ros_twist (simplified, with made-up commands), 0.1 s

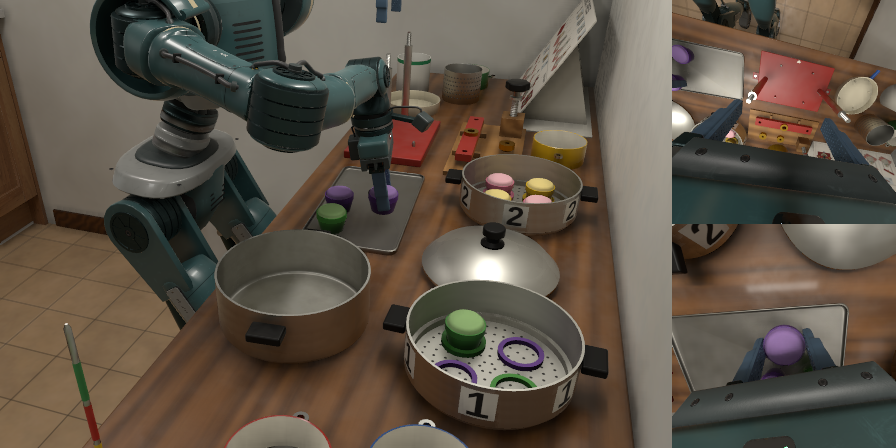R 372 -66 58, 17 4 -98, 19 -98 0, 51. L 282 281 298, 0 0 -100, 0 100 0, 110. Base. Camera 601 -1021 552, -27 83 -49, 95 32 0

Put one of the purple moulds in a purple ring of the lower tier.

right_twist: {linear: {x: 0.190, y: -0.201, z: 0.105}, angular: {x: 0.00, y: 0.00, z: 0.00}}
right_gripper: {position: 0.049}
left_twist: {linear: {x: 0.000, y: 0.000, z: 0.000}, angular: {x: 0.00, y: 0.00, z: 0.00}}
left_gripper: {position: 0.110}
cmd_vel: {linear: {x: 0.000, y: 0.000}, angular: {z: 0.00}}
